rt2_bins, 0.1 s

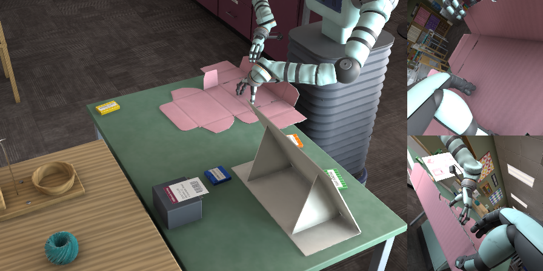R 328 -112 867, 40 33 -86, 67 53 52, 44, tips 13 11 105, 18 68 106, 4 68 105. L 469 52 813, 14 -1 -99, 4 100 -1, 80, tips 13 6 103, 18 -87 105, 4 -87 105. Base. Camera 1421 1503 1901, -37 -71 -59, -88 47 0

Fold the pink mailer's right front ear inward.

0 127 119 128 130 124 137 114 128 128 128 128 128 128 128 128 128 128 128 128 128 128 128 13 128 128 128 128 128 128 128 128 128 128 128 128
